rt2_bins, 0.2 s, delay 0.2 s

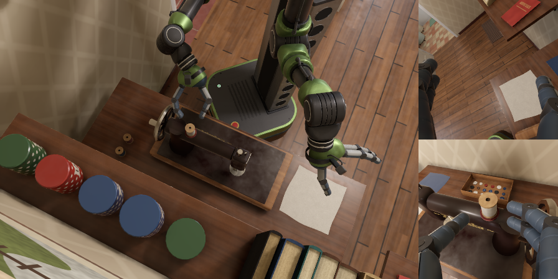R 427 312 295, 33 77 -54, 92 -39 0, 50, tips 0 -34 145, 12 33 147, -12 33 147. L 97 667 418, -56 56 -61, 81 25 -52, 126, tips 0 75 145, 12 -74 147, -12 -74 147. Camera 500 719 1271, -10 -30 -95, -94 33 -1

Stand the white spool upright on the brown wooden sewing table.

0 130 131 126 128 128 128 169 128 132 128 128 124 128 128 124 128 128 128 128 128 128 128 0 128 128 128 128 128 128 128 128 128
